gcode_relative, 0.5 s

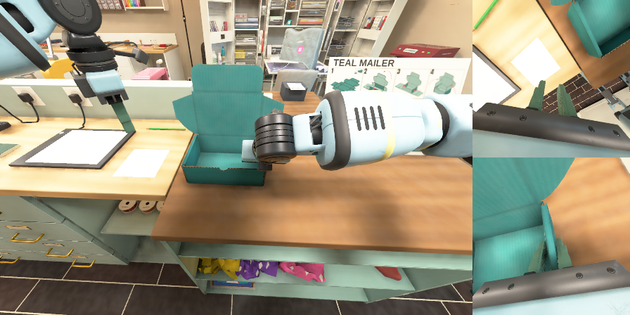R 578 -72 895, 61 -2 -79, -5 -100 -2, 20. L 563 265 1024, -1 2 -100, -80 -60 0, 24. Base. Head 0 42. Camera 224 0 1220, 74 0 -67, 0 -100 0

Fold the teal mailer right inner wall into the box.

T1 G91 G1 X0.2 Y0.3 Z-0.2 A-0.1 B0.1 C-0.1 S12.9
